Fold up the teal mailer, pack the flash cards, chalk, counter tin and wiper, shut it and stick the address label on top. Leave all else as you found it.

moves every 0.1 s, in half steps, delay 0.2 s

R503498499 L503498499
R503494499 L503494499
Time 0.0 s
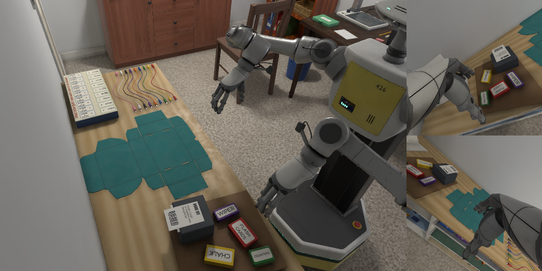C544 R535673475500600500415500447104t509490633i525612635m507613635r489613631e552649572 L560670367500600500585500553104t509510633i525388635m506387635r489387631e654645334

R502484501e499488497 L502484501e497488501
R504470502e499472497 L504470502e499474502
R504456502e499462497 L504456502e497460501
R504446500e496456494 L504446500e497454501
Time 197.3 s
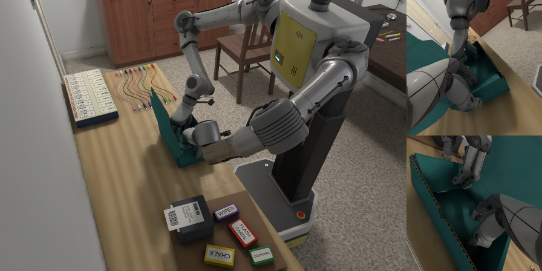C544 R486723483494600502440498420045t514520634i525581636m507581635r489544572e491642585 L501713450498600502547503412041t514477634i526422635m507419635r489456571e549608372

L502506497t501492499i500504499m500504499r500500497
Ri500501500 L502508497t500493498i499505499m500504499r500500497
L503510495t500493498i499505499m500504499
L503508495t500492498i499505499m500504499r500499498
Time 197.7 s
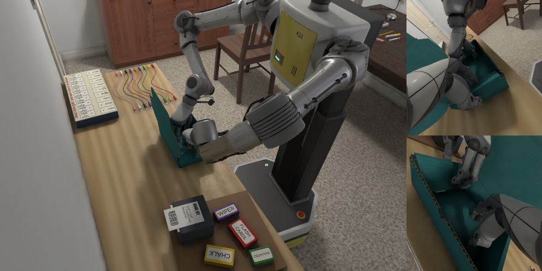C544 R486723483494600502440498420045t514520634i525580636m507581635r489544572e491642585 L501714449500600500545500411035t515473634i526423635m507421635r489456569e547606374

L503504495t500493499i500505499m500504500
L503504495t499493499i500506499r500499498
Ri501501499 Lt499493499i499507499m500505499
Lt499492498i499508498m499506498
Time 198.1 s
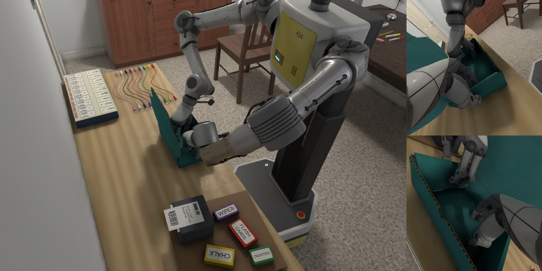C544 R486723483494600502440498420045t514520634i525581636m507581635r489544572e491642585 L501715448500600500545500411027t516468633i525425635m507424635r489455567e547607373

L501500498t499491498i499508498m499506498r500500499
Lt499490498i499508499m500505499
Rt500500501i499500501 Lt498490497m500504499r500500499
Lt498489497i499508498m500505499r500500499
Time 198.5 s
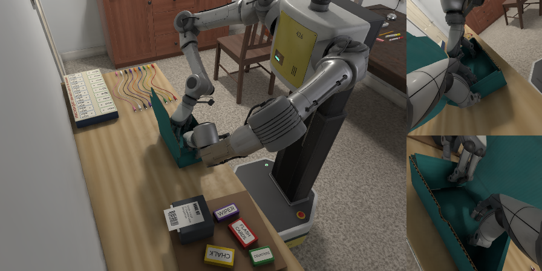C544 R486723484495600503439499421045t514521634i526582635m507581635r489544572e490642585 L501715448500600500545500411017t516463632i525430634m506430633r489455565e548607373

Lt498487496i500509497m500506499r500500498
L501502503498500503500t498486496
L500504504490498508500t498484495i499509497m500506498r500499499
L498508503485496514500t498483494i498510497m500506498
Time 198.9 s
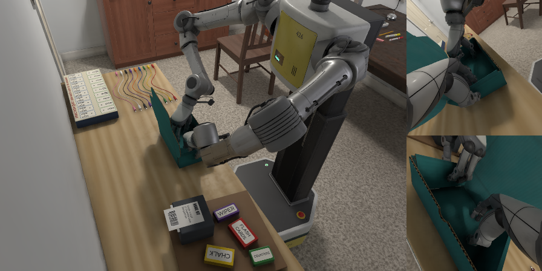C544 R486723483495600503439499420045t514521634i525581636m507581635r489544572e490642585 L501715448499600500545500411015t517462633i525432634m507432634r489455563e548607373

L497510505483496516500t498481494m500507498r500499499
L495512504482496517500t498480493e458468550
L493516503481496516500t498479492i499509498m499506498e452470560
Rt500499499i500500499 L492520502481496516500t498477491i499508498r500500499
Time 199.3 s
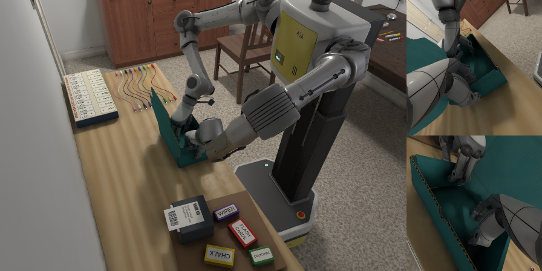C544 R486723484494600503440499420044t514521635i525581636m507581635r489544572e490642585 L501716448488599488548495413012t516463633i525435633m507434633r489454562e541600380

L496524500481498519500t502475490m499507497e470504542
L499526497484500518500t502474490e481520528
Ri501499500 L499520497491500511500t502475490i499506498r499500499
Rt500499501 Lt502476490
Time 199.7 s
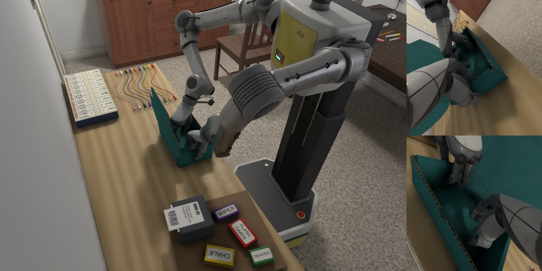C544 R486723484494600502439498420045t514521633i525582635m507581635r489544572e491642585 L500718448477595477551491414009t517462633i525438633m506437632r489454561e536597388

Lt502476490m500503499
Lt502476490
L497510501502500501500t502477490
Rt500499501i500499501 L499506497511504504500t502477490e533540450
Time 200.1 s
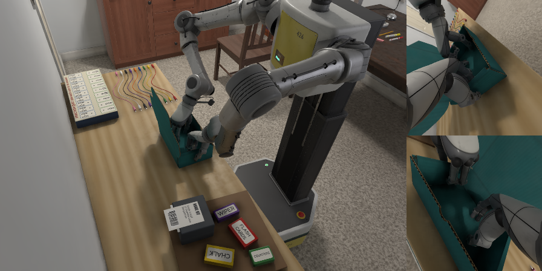C544 R486723484494600502439498421045t514521634i526581635m507581635r489544572e491642585 L500719447475593474551490414007t517461632i524438633m506438631r488454560e535598389

L500502496518506509500t502477490e561566415
L501502494521508512500t502477491
L501500494521508512500t502478491i499506498m500505498
Rt500500501i500501500 L500500496521508512500t502479492
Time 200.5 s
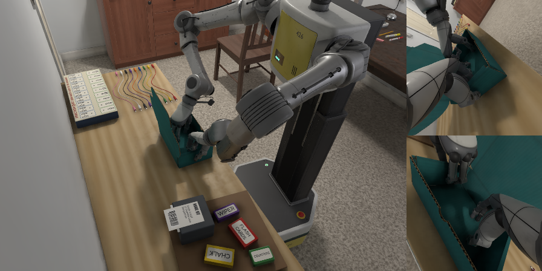C544 R485723483494600502439498421045t514520634i526580636m507581635r489544572e491642585 L501718447470594483548500412007t517460632i525438633m507437632r488454560e541604380

L499500497522508511500t502478492i499510497m499509497
Ri499501500 L501498498523510512500t502478492
L500500496519508511500t502478491m499509496
L500500496t502477491
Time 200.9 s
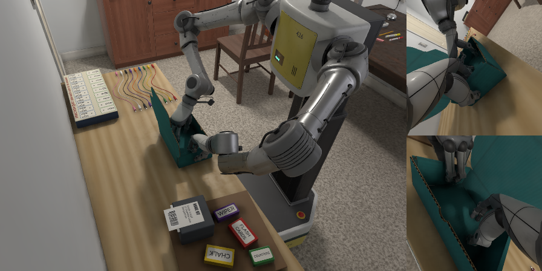C544 R485723483495600503439499421045t514520635i526581636m507581635r489544572e490642585 L501718447461592502541519411006t517459632i525438634m506437633r488454560e563625363

Ri500501500 Lt501480492i498511496m500510495
Rt500499500 L498500503502500501500t501481492i498512495m499512494
Lt501481492
Lt501481492m499511494
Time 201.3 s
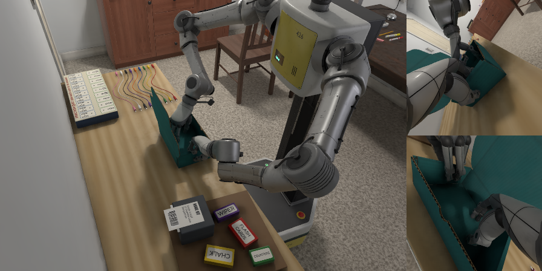C544 R486723483495600503439499420044t514521635i525581636m507581635r489544572e490642585 L501718446458591506539524411005t517457632i525437634m507436634r488454560e571633360

Rt500499500 L500498504498500499500t501481492
Ri501501500 L500498504492498493500t501481492
L497498505485494486500t501481492
L497498505482492484500t501481492
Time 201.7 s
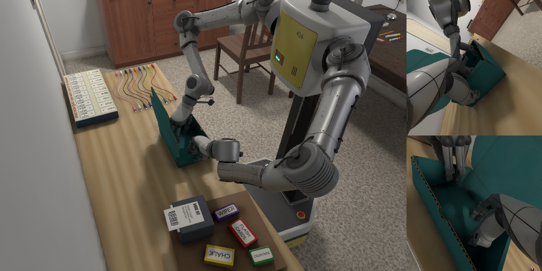C544 R485723483494600503439499420045t514520634i525581635m507581635r489544572e491642585 L501718446460592504540521411005t517457632i526437634m506436633r488454560e567628361

L496500502480492483500t501481492
L496502502480492483500t501481492i498510496e411410574
L497504501480492483500t501481492
L497510501485494486500t501481492
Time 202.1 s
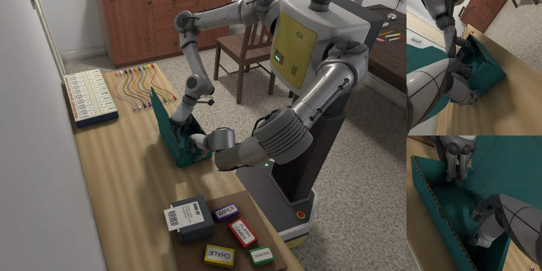C544 R486723483494600502439498421045t514521634i526581635m507581635r489544572e491642585 L500718446470595492545506411004t517458632i525438634m506437632r488454560e552613370

L498518499489496491500t501481492m500509496
L500526496494498494500t501480492m500508497
Ri500499500 L501532494t502477490i499507497m500505499
Rt500498500 Lt502477490
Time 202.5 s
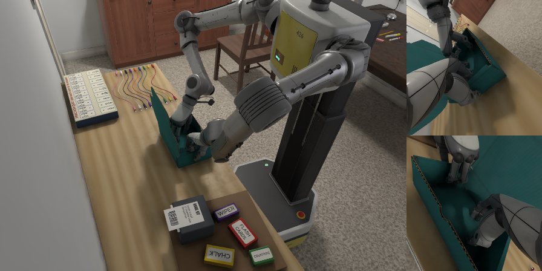C544 R486723484494600502439498421044t514521634i526582635m507581635r489544572e491642585 L500719447478596482548494413004t517459632i525439633m507439631r488454560e539601383

L502524492499498497500t502477490i499506498
Rt500497501 Lt502477490
Lt502477490
Ri500498500 Lt502480491i499505498m500504499
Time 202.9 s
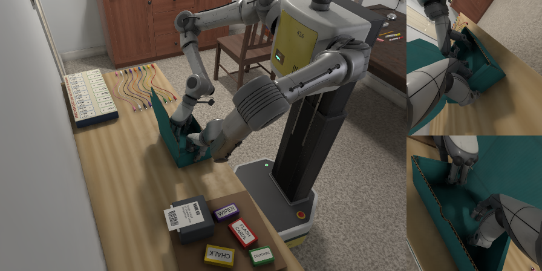C544 R486723484494600502439498421045t514521634i526582635m507581635r489544572e491642585 L500720447479596481548493413004t517459632i525439633m507438631r488453559e539601383

L501526494t501482493i499504499m500503500r501500501
Lt501484494i499503499m500502500
Lt501485495
Rt499496501 Lt501486496i499502500m500501500
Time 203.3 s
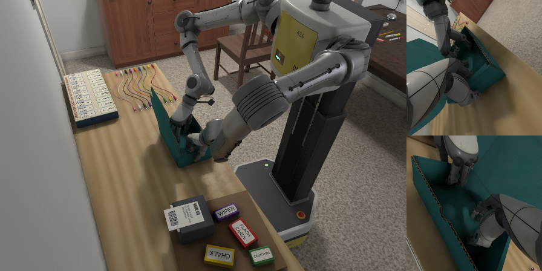C544 R486723484494600502439498421044t514521634i526581635m507581635r489544572e491642585 L500720447479596481548493413005t517459632i525439633m507438632r489453559e538601384

Lt501487496
Lt501487496i500502500
Rt499496500i500501500 Lt501487495
Lt501487495
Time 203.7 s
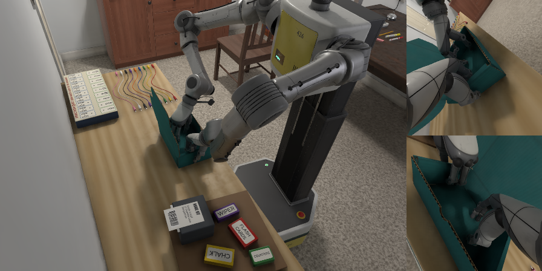C544 R486723484494600502439499421043t514521634i526580635m507581635r489544572e490642585 L500720447479596480548493413005t517460633i524439634m507438632r489453559e538601384

Lt501487495
Rt499495500 Lt501487496
Rt499495501 Lt501488496i500501499m499500500
Lt500490497
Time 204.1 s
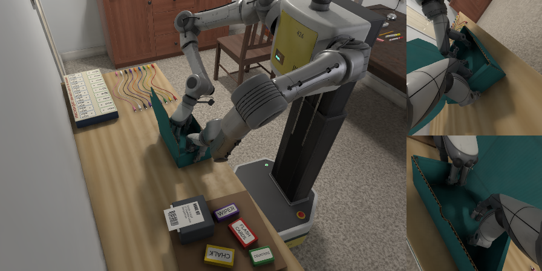C544 R486723484494600502439498421044t514521634i526580635m507581635r489544572e491642585 L500720447479596480548493413006t517460633i525439634m507438632r489453559e538601384

L504524493t500491497i499500500m500499501
Ri500502500 Lt500491498i500500501
Lt500492498
Lt500492498
